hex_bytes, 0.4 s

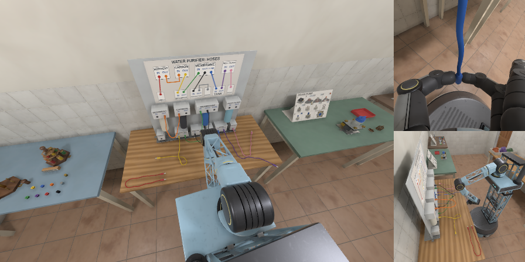R 303 1259 372, 62 67 41, 71 -25 -66, 8, tips 0 -18 156, 30 112 167, 0 13 159, -30 112 167. Base. Head -16 50. Camera 1887, 0 77 64, 100 0 0

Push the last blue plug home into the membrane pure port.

8368107BA800800800FFF8008008008007E38108008008008007C7821800800800800800
